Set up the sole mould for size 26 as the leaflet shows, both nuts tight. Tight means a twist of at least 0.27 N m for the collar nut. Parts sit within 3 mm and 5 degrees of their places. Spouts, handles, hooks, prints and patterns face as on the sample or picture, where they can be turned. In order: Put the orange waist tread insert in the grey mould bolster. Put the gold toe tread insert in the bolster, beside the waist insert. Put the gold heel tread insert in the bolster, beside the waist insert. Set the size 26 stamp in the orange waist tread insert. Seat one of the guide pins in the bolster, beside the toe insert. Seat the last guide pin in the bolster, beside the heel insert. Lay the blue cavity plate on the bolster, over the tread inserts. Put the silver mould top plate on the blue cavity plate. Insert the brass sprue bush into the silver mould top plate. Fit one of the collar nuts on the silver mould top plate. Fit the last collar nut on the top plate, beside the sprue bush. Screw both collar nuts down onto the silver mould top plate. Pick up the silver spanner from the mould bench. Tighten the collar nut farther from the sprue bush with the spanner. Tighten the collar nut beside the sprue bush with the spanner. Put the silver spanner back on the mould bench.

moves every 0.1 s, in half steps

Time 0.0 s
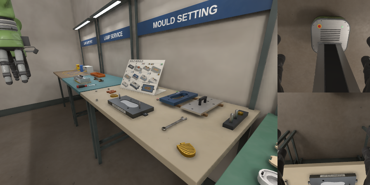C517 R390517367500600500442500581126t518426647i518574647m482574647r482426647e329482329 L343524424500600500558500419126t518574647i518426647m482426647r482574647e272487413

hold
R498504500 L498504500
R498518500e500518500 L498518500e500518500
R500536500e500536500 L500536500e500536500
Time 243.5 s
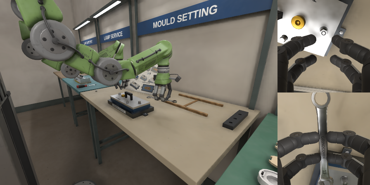C517 R526561416500600500444500417007t518488630i518511630m482511630r482488631e465514371 L463555471499600500416499554023t519519646i518480647m482481646r482519647e399518438

R492490521500462500500
R492490521500462500500
R492490519502462500500
R492492519502462500500
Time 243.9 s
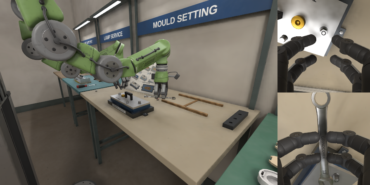C517 R525560420500600500468500405007t518488630i518511630m482511630r482488631e465513373 L463555471499600500416499554023t519519646i518480647m482481646r482519647e399518438

R494494519500460500500
R494500519500462500500
R494510519500464500500e501490510 Le502502502
R493522515500470500500t500502499i500496498m500495498
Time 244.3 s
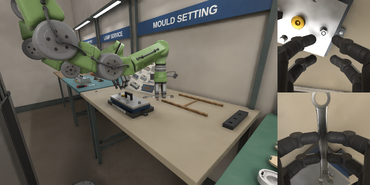C517 R524561424499600500495500400007t518488630i518511630m482511630r482488631e466511375 L463554471499600500416499554023t519519646i518480647m482481646r482519647e399519438

R495532509500482500500
R496538502
R498524498
R498506498502500498500
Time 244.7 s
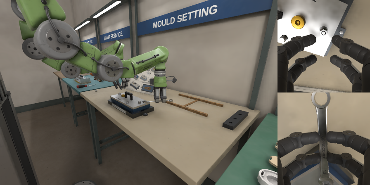C517 R523567425499600499500499400007t518488630i518511630m482511630r482488631e465512375 L463555471499600500416499554023t519519646i518480647m482481646r482519647e399519439

R498498498
hold
hold
hold
R492496499502502500500
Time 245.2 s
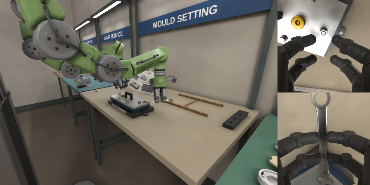C517 R523567425500600500500500400007t518488630i518511630m482511630r482488631e465513375 L463555471499600500416499554023t519519646i518480647m482481646r482519647e399519439

R486496497504504500500
R486496497504504502500
R490496497
hold
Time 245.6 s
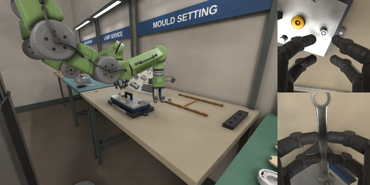C517 R521567425500600502498502400007t518488630i518511630m482511630r482488631e463514373 L463554471499600500416499554023t519519646i518480647m482481646r482519647e399519439

hold
hold
R494498497
R490498497
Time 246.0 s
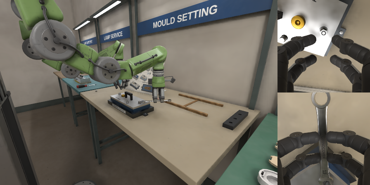C517 R521567425499600502498502400007t518488630i518511630m482511630r482488631e463514373 L463555471499600500416499554023t519519646i518480647m482481646r482519647e399519439

R492498497
hold
hold
hold
R496498498
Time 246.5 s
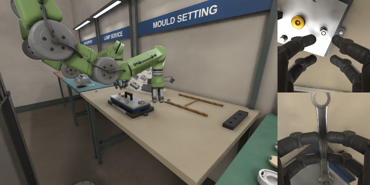C517 R520567424499600502498502400007t518488630i518511630m482511630r482488631e462514373 L463555471499600500416499554023t519519646i518480647m482481646r482519647e399519439

R494498499
R494498499
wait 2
R498498498
hold
R496498498
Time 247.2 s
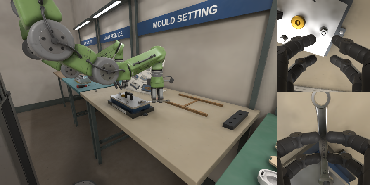C517 R519567424499600502498502400007t518488630i518511630m482512631r482488631e462514372 L463555471499600500416499554023t519519646i518480647m482481646r482519647e399519439

R494498499
R492498497
R492498497
hold
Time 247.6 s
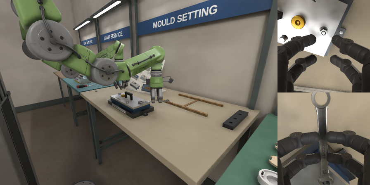C517 R518567424499600502498502400007t518488630i518511630m482512631r482488631e461515372 L463554471499600500416499554023t519519646i518480647m482481646r482519647e399519439

hold
hold
R496498498
R494498499
R494498497
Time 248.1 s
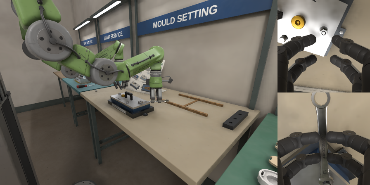C517 R517567424499600502498502400007t518488630i518511630m482512631r482488631e460515372 L463555471499600500416499554023t519519646i518480647m482481646r482519647e399519439

hold
R496498498
hold
hold
hold
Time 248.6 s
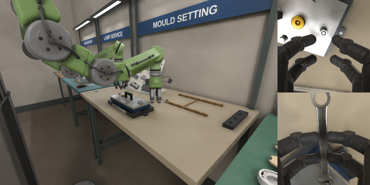C517 R517567424499600502498502400007t518488630i518511630m482512631r482488631e460515371 L463555471499600500416499554023t519519646i518480647m482481646r482519647e399519439

R499498494500506500500
R499498488500514500500
R496498482500522500500
R496498476500528500500
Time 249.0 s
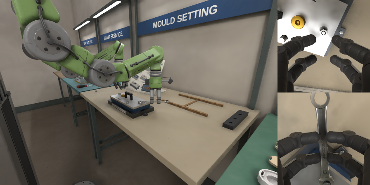C517 R517567421500600502487502401007t518487630i518511630m482512631r482488631e459516370 L463555471499600500416499554023t519519646i518480647m482481646r482519647e399519439

R493498472500532500500
R491498473500536500500
R489498471500536500500
R489498471500536500500
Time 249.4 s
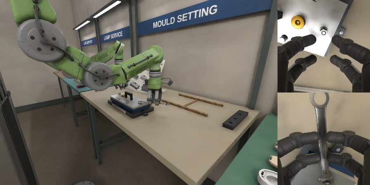C517 R516567416501600503463503407007t518487630i518510630m482511631r482488631e457518367 L463555471499600500416499554023t519519646i518480647m482481646r482519647e399519439

R487498473500536500500
R486498475500536500500
R486498475500532500500
R484500477500528500500
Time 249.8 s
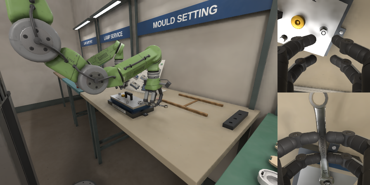C517 R514567411502600503442503419007t518487630i518510630m482511631r482488631e453520363 L463555471499600500416499554023t519519646i518480647m482481646r482519647e399519439

R486500481498526500500
R486498483498524502500
R487498485500518502500
R489500489500512500500
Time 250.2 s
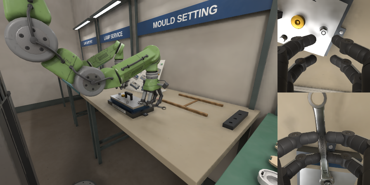C517 R512567409502600502431503428008t518486631i518510630m482511631r482487631e451521361 L463555471499600500416499554023t519519646i518480647m482481646r482519647e399519439

R491500493500506500500t500504498i500498499
hold
hold
hold
R498498500500494500500
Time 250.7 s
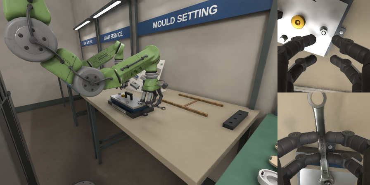C517 R512567409502600502430503429008t518486631i518509630m482511631r482487631e451521361 L464555471499600500416499554023t519519646i518480647m482481646r482519647e399519438

R502498504500486500500
R505498506500484500500
R505498506500486500500
R503498506500490500500
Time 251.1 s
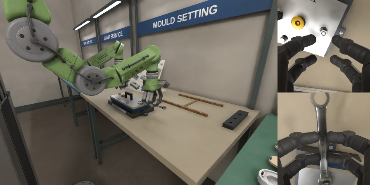C517 R513567410502600502437502423008t518487631i518511630m482511631r482487631e452520362 L463554471499600500416499554023t519519646i518480647m482481646r482519647e399519438

R502500502
R502498500
R504498498502498500500t500504498i500496498m500494496r500509495
R508498495
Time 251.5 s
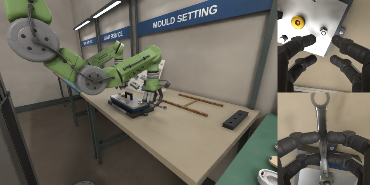C517 R513567410501600502438502421007t518487631i518511630m482511631r482488631e453520363 L463555471499600500416499554023t519519646i518480647m482481646r482519647e399519439

R509498493t500505497i500494497m500492495r500510494
R513498493i500493497m500491495r500511493
R517498492t500506496i500492496m500490494r500512492
R517498492
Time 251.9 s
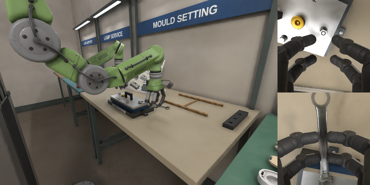C517 R517567409501600502438503421007t518488630i518511630m482511631r482488630e454520363 L463555471499600500416499554023t519519646i518480647m482481646r482519647e399519439

R515498493t500507496i500490495m500488493r500513492
R507498493
Rt500508495i500488494m500487492r500515491
hold
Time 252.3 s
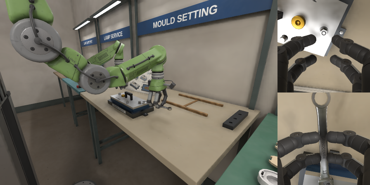C517 R518567408501600502438503421007t518488630i518511630m482511631r482488630e456519363 L463554471499600500416499554023t519519646i518480647m482481646r482519647e399519439

R498498500i500487493m500485491r500516490
R498496500t500509494i500486492m500484490r500517489 L494498501
R500482500 L479498512
R496466500500502500500t500510493i500484490m500483488r500518488 L462500526
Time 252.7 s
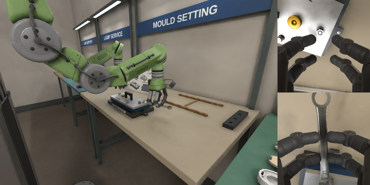C517 R519565408501600502438503421007t518488630i518511630m482511631r482488630e456519363 L461554473499600500416499554023t519519646i518480647m482481646r482519647e398519439

R486454505500508500500 L448500549
R473450513500516500500t500511492i500483489m500481487r500519487 L440498568
R458458520498524500500 L427496583
R448472525498532500500t500512492i500481488m500480486r500521486 L416498590
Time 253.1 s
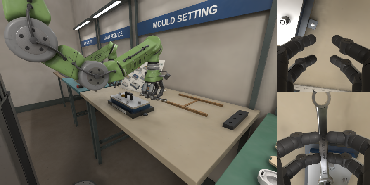C517 R512556411502600502428503430007t518488630i518511630m482511631r482488630e454517364 L448554488500600500416500554023t519519646i518480647m482481646r482519647e393518441

R442486528500536502500 L404498589
R442492528500538502500i500480487m500479485r500522485 L395498582502500500500
R442494528500538502500t500513491i500479486m500478484r500522484 L389498575
R442498526500536502500 L386498569
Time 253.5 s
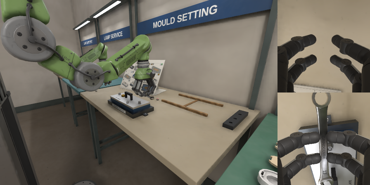C517 R501554417502600501412502452007t518488630i518511630m482511631r482488630e450518364 L427554505500600500416501554023t519519646i518480647m482481646r482519647e386518445

R444500525500536502500t500514490i500478485m500477483r500524483 L386498565
R444500527500536502500 L383498563
R444498527500536500500 L381496559
R442498526500536500500 L378498554
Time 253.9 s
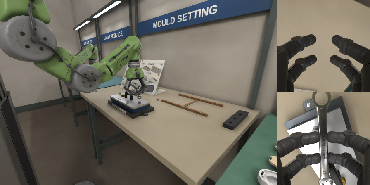C517 R489555423502600500403502477007t518488630i518511630m482511631r482488630e446519365 L402554518500600500416501554023t519519646i518480647m482481646r482519647e380516448

R442498526500536502500 L378498544
R444498525500536502500 L380498531
R444500525500536502500 L395498516
R444500525500536502500 L412502502
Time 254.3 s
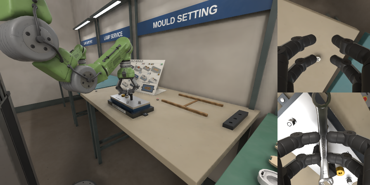C517 R477555429501600499400502503007t518488630i518511630m482511631r482488630e442520366 L379554524501600500416501554023t519519646i518480647m482481646r482519647e374515451

R444498527500536502500 L436508500
R444498527502538502500 L458512504
R444500525502538502500 L478510504500500500500
R444498525500536502500
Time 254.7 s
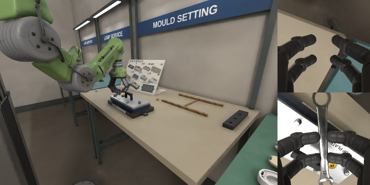C517 R466555435501600500404501529007t518488630i518511630m482511631r482488630e440520368 L371556525501600500416501554023t519519646i518480647m482481646r482519647e371516451

R444500525500536502500
R444502525502536502500
R444504523502536502500
R444504525502536500500
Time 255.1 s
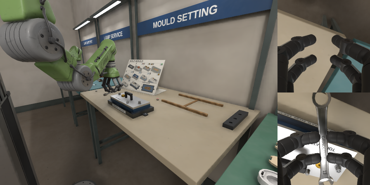C517 R454555441500600500415500553007t518488630i518511630m482511631r482488630e437521371 L371556525500600500416500554023t519519646i518480647m482481646r482519647e371516451

R442510526500538500500
R444514525500536502500
R452524523502532502500
R461536518502526502500m500476482r500523484
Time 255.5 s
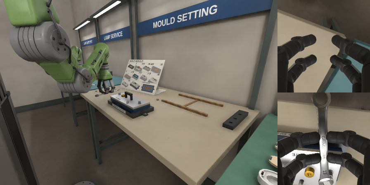C517 R443560447500600500431501572007t518488630i518511630m482511631r482488630e435523375 L371557525500600500416500554023t519519646i518480647m482481646r482519647e371516451

R477540508502516502500
R492536501
R500520496
hold
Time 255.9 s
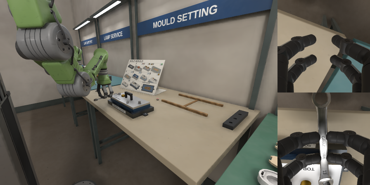C517 R441566448499600500434500575007t518488630i518511630m482511631r482488630e434527374 L371556525500600500416500554023t519519646i518480647m482481646r482519647e371516451

R500498498
hold
R502500498500498500500
R509502493502490502500
R517502490506482503500
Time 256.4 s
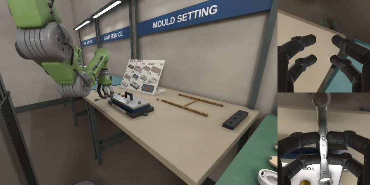C517 R443567447499600501431498572007t518488630i518511630m482511631r482488630e434527374 L371557525500600500416500554023t519519646i518480647m482481646r482519647e371516451

R514500495507486505500
R508500499504494504500
R502498502
hold
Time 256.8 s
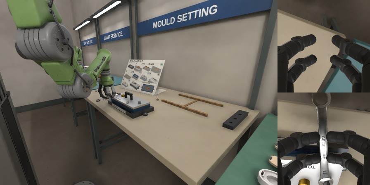C517 R444567448496600503427495569007t518488630i518511630m482511631r482488630e435528373 L371556525500600500416500554023t519519646i518480647m482481646r482519647e371516451

hold
hold
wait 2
R502498496
R501498494
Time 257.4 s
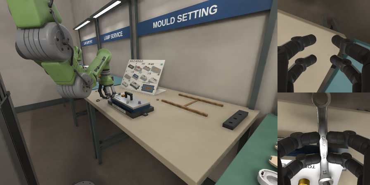C517 R444567447496600503427495569007t518488630i518511630m482511631r482488630e435528373 L371556525500600500416500554023t519519646i518480647m482481646r482519647e371516451

hold
hold
hold
R502498504
R503498508
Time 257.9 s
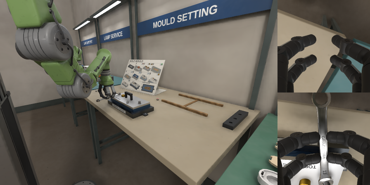C517 R445567447496600503427495569007t518488630i518511630m482511631r482488630e435528373 L371556525500600500416500554023t519519646i518480647m482481646r482519647e371516451

hold
hold
hold
R502498500
R502498502
